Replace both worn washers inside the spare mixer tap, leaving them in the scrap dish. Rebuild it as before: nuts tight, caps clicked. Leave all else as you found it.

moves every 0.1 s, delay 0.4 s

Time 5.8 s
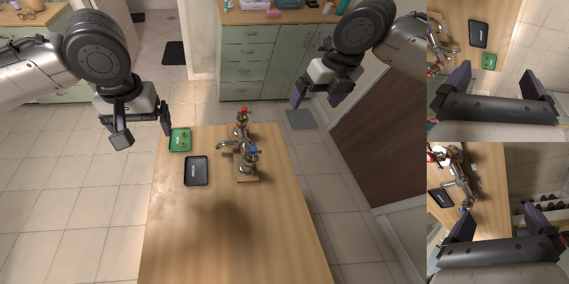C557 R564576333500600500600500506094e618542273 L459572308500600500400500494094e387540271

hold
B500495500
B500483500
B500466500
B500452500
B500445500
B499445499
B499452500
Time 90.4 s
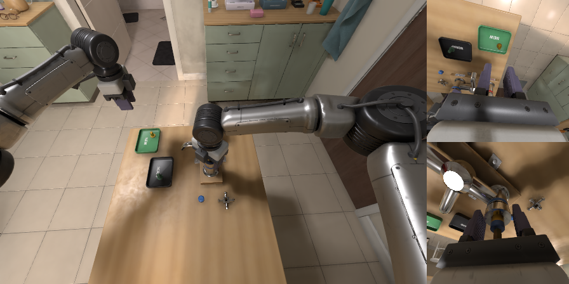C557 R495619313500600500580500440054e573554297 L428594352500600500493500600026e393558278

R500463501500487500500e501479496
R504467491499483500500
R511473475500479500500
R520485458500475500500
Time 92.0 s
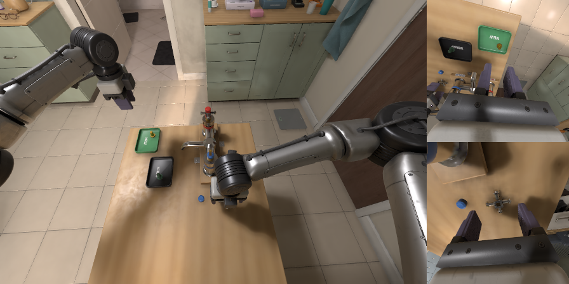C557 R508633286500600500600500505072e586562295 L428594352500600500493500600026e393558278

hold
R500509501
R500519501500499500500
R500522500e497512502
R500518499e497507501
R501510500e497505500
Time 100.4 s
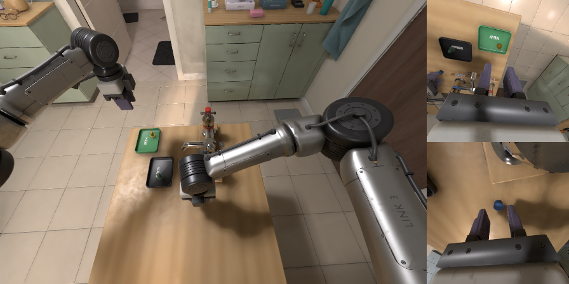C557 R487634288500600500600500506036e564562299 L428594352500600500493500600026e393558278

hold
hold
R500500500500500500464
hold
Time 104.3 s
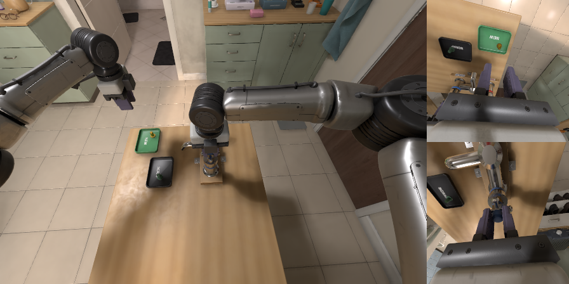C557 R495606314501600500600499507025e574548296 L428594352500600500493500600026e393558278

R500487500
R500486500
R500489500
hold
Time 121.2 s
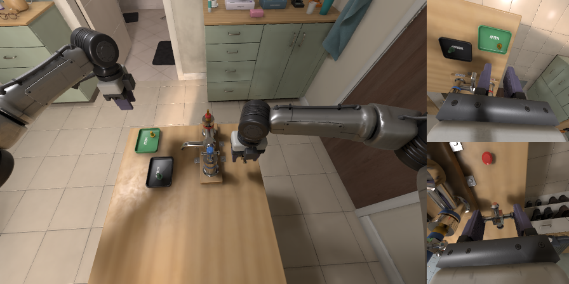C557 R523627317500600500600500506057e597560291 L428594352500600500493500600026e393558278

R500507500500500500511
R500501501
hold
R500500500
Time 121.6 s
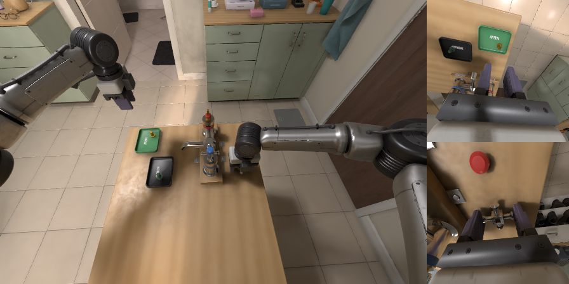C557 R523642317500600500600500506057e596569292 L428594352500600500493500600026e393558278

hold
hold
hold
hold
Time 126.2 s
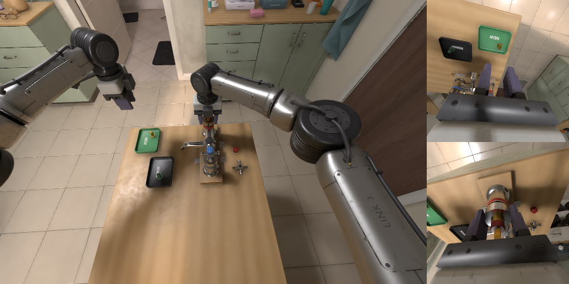C557 R493619356500600500597500524044e551564299 L428594352500600500493500600026e393558278

R500499500501437500500
R500499500501437500500
R500499500501437500500e500500500 Le500499500
R499499500501437500500
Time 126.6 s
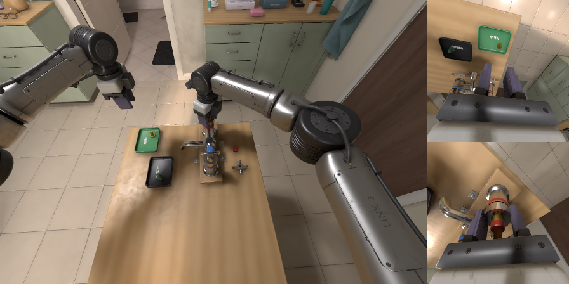C557 R493619356500600500543500591044e551564299 L428594352500600500493500600026e393558278

R499499500501437500500
R500499500501438500500e502500500
R500499499501438500500
R500499499501438500500
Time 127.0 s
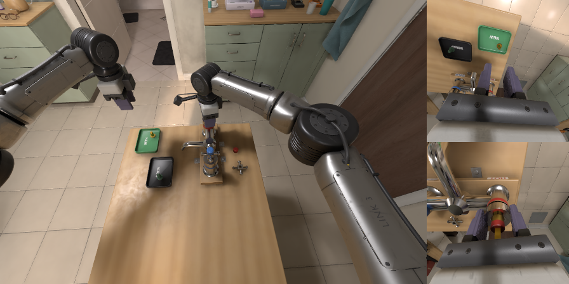C557 R493619356500600500456500590044e551565299 L428594352500600500493500600026e393557278

R500499499500441500510e501500501
R500499499500462500507
R500499499500484500500
hold
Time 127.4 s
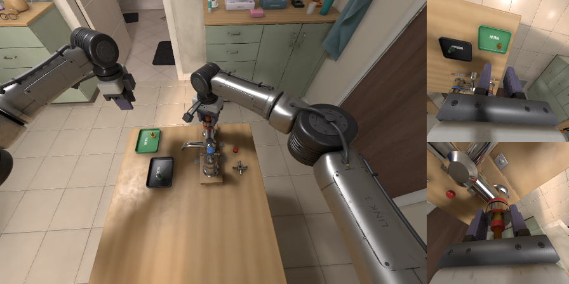C557 R493619356500600500403500523044e551567299 L428594352500600500493500600026e393558278

R500500500500504500500
R500500501500525500500
R500501500500546500500
R500501500500558500500e500497500 Le500500499
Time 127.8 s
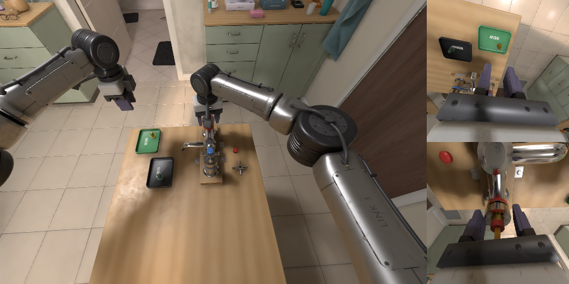C557 R493620356500600500402500478052e551567299 L428595352500600500493500600026e393558278

R500500500500560500500
R500499500500560500500
R500499500500560500500e501498499
R500501500500561500500
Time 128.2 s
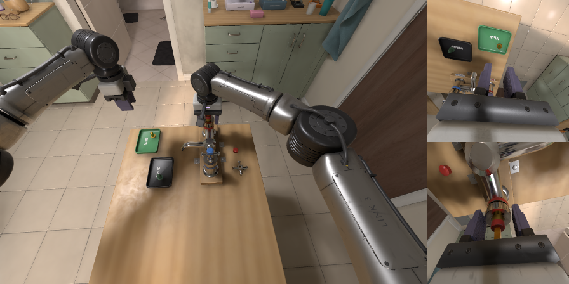C557 R493620356500600500402500520051e551567299 L428595352500600500493500600026e393558278

R500500500500561500500e499497500
R500500500500560500500
R500499500500560500500
R500500500500560500500e499498500
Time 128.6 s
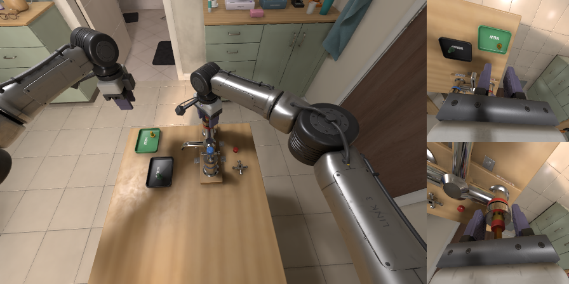C557 R493619356500600500451500587051e551565299 L428594352500600500493500600026e393557278

R500501500500561500500
R500500500500561500500e500495499
R500500500500560500500
R500499500500560500500
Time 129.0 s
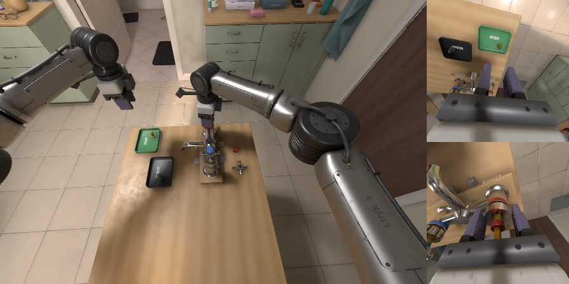C557 R493619356500600500534500594051e551564299 L428594352500600500493500600026e393557278

R500500500500560500500e500496499
R500500500501560500500
R500500500501560500500
R500500500500561500500
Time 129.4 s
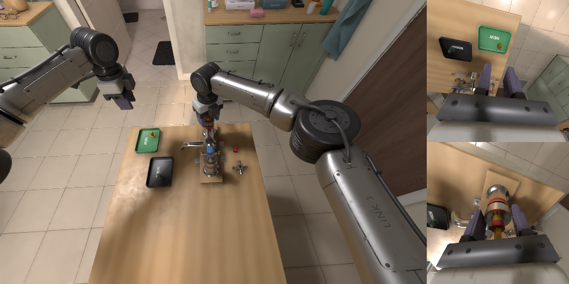C557 R493619356500600500593500536051e550563299 L428594352500600500493500600026e393557278

R500500500500561501500e499495500
R500500500500560501500
R500499500500556500460
R500500500500536500460
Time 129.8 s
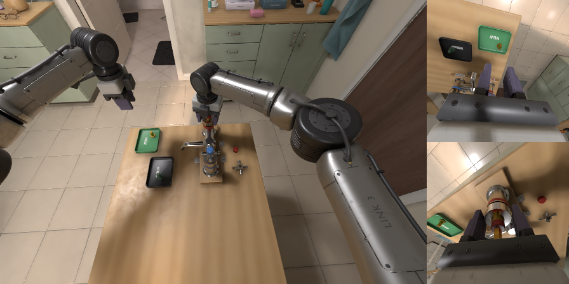C557 R493619356500600501588500453051e550562299 L428594352500600500493500600026e393557278

R500500500500515500460
hold
R500500500500500500460
R500500500500500500490
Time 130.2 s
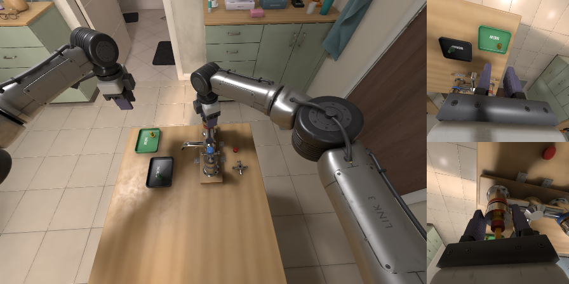C557 R493619356500600500527500404051e550561299 L428594352500600500493500600026e393557278

R500500500500500500490
R500500500500500500490
hold
hold
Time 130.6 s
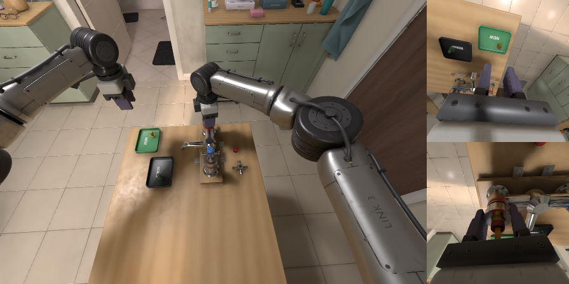C557 R493619356500600500521500402044e550561299 L428594352500600500493500600026e393557278

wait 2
R500500500500475500500
R500500500500450500500e501502500
R500500500500438500500
R500500500500438500500e499501501
R500500500500438500500
R500500500500438500500
R500500500500437500500e501502500
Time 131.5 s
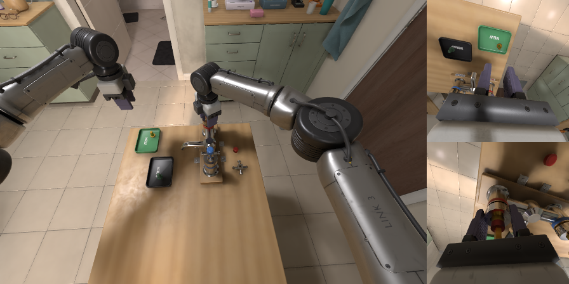C557 R493619356500600500569500428044e550562299 L428594352500600500493500600026e393557278

R500500500500437499500 Le501504502
R500500500500438499500
R500500500500438499500
R500500500500437500500e502501499
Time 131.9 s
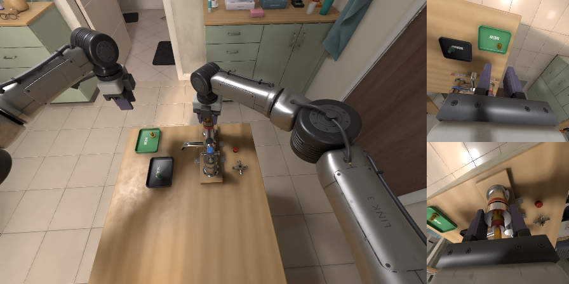C557 R493619356500600500600500508044e551563299 L428594352500600500493500600026e393557278

R500500500500437500500
R500500500500438500500
R500500500500438500500e500501500
R500500500500437500500
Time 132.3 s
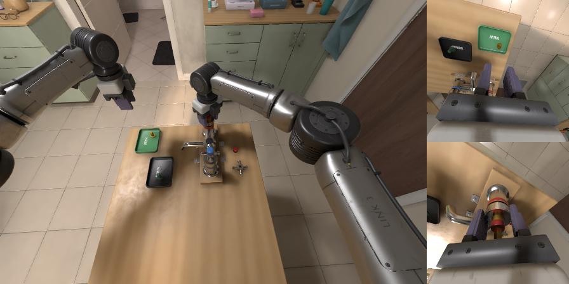C557 R493619356500600500557500582044e551564299 L428594352500600500493500600026e393558278

R500500500500437500500
R500500500500438500500e500501500
R500500500500438500500
R500500500500437500500
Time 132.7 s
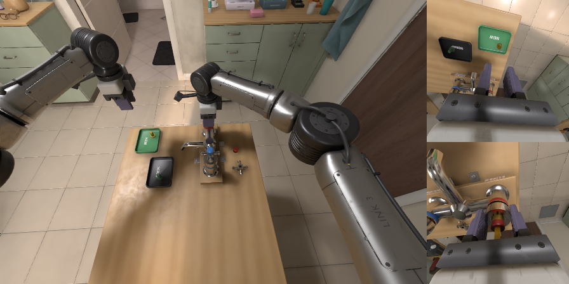C557 R493619356500600500473500596044e551565299 L428594352500600500493500600026e393558278

R500500500500437500500
R500500500500438500500e500499500 Le500501500
R500500500500442500510
R500500500500462500507
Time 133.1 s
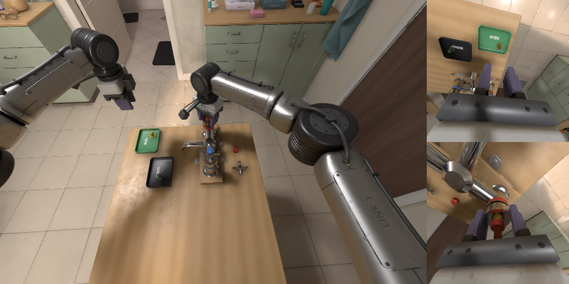C557 R493619356500600500408500540044e551566299 L428595352500600500493500600026e393558278

R500500500500484500500
hold
hold
hold
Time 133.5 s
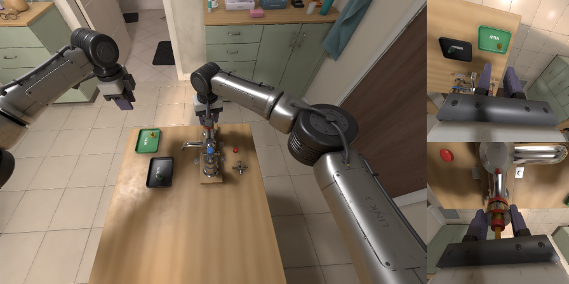C557 R493619356500600500406500466044e551566299 L428595352500600500493500600026e393558278

R500500500500504500500
R500500500500524500500
R500500500500546500500e500497500 Le500501500
R500500500500558500500
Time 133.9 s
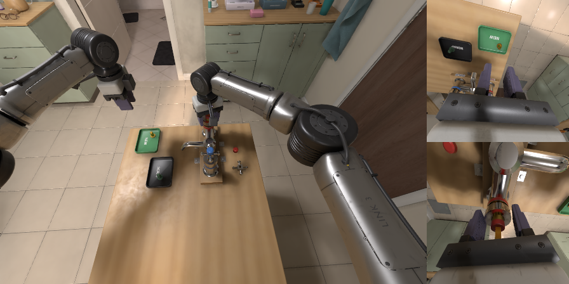C557 R493619356500600500407500463051e551566299 L428595352500600500493500600026e393558278

R500499500500560500500
R500500500500561500500
R500500500500561500500e500497500 Le500501500
R500500500500560500500
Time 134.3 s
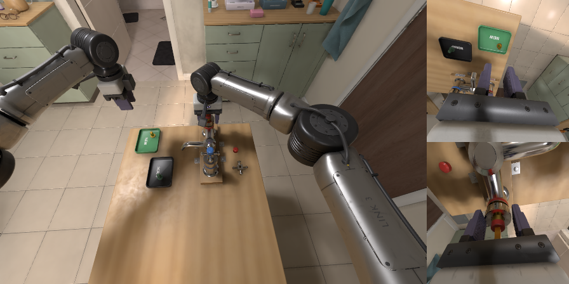C557 R493619356500600500401500516051e551566299 L428594352500600500493500600026e393558278

R500499500500560500500
R500500500500560500500e499498500
R500501500500561500500 Le501497501
R500500500500560500500
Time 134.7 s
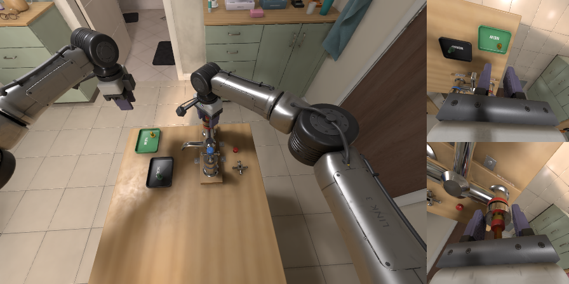C557 R493619356500600500447500585051e551565299 L428595352500600500493500600026e393559278

R500500500500560500500
R500500500500560500500e499497500
R500500500500560500500
R500500500500560500500
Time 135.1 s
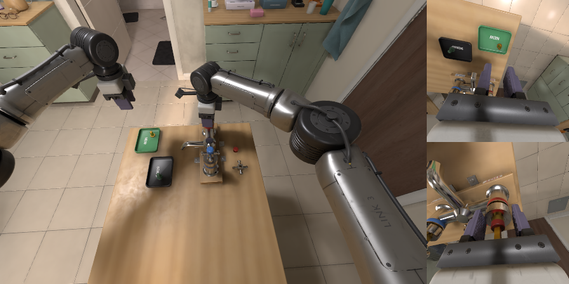C557 R493618356500600500530500595051e551564299 L428594352500600500493500600026e393557278

R500501500500561500500e500498499
R500500500500561500500
R500499500500560500500e500496499
R500500500500560501500
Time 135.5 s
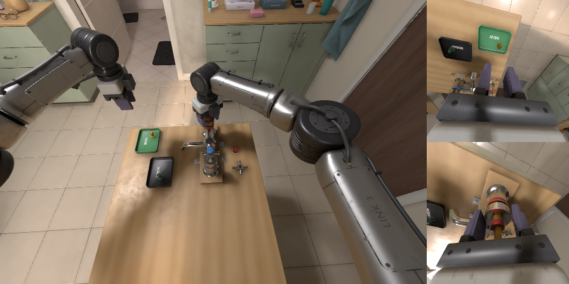C557 R493619356500600500591500541051e551564299 L428595352500600500493500600026e393558278

R500500500501560500500e499494500
R500501499500561500500
R499499499500556500460
R500499500500537501460
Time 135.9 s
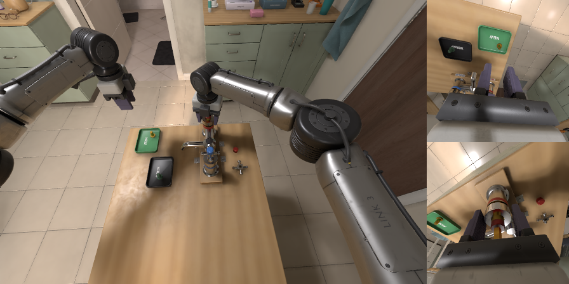C557 R493619356500600500590500457051e551563299 L428595352500600500493500600026e393558278

R500499501500515500460
hold
R500501500500500500460
R500501500500499500490
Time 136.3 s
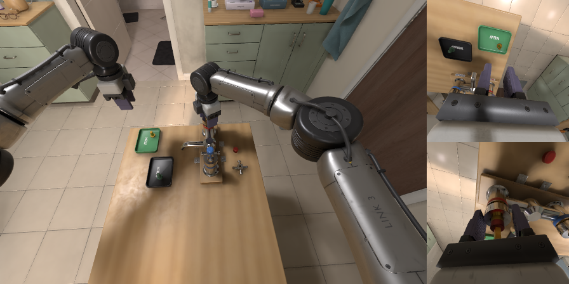C557 R493619356500600500538500408051e550561299 L428594352500600500493500600026e393558278

R500501500500499500490
R500501500500500500490
hold
hold
